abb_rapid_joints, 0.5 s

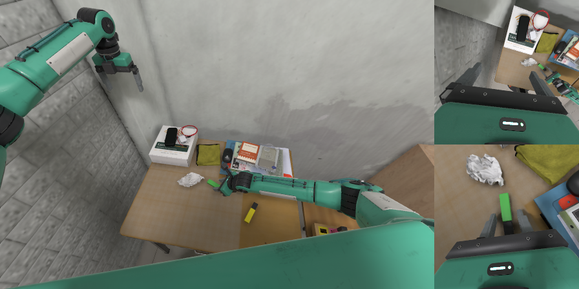R joints 35 34 -80 87 32 -30 18, 541 -78 30, 40 47 -79, 76 -66 -1, 46. L joints 87 26 -75 57 79 -100 18, 773 247 474, 1 1 -100, -20 -98 -1, 110. Torso joints 812. Base. Head -8 50. Camera 133 -11 858, 63 -9 -77, -15 -99 0
T_ROB_R: MoveAbsJ [34.9,33.9,-80.3,87.2,32.1,-29.7,18.3], vmax, fine, tool0;
T_ROB_R: g_MoveTo 46.4;
T_ROB_L: MoveAbsJ [87.5,25.9,-74.7,56.5,79.3,-100.3,17.6], vmax, fine, tool0;
T_ROB_L: g_MoveTo 110.0;
Set_torso [812.0];
Set_base [0.0,0.0,0.0];
Set_head [-8.3,50.4];

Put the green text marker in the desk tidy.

T_ROB_R: MoveAbsJ [34.3,32.7,-80.0,84.8,31.9,-28.3,18.2], vmax, fine, tool0;
Set_base [0.1,0.0,0.0];
